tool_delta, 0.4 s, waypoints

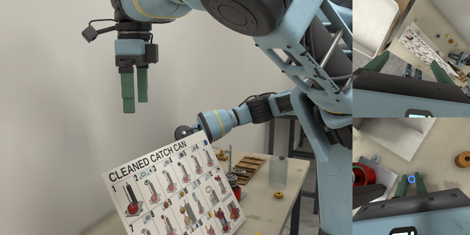R 40 498 1024, 9 85 -53, -99 0 -16, 21. L -82 104 631, 0 100 0, 10 0 99, 110. Base. Camera 515, 0 21 98, 100 2 0

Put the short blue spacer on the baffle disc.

R506500490500500501494 L500500500 B500500500
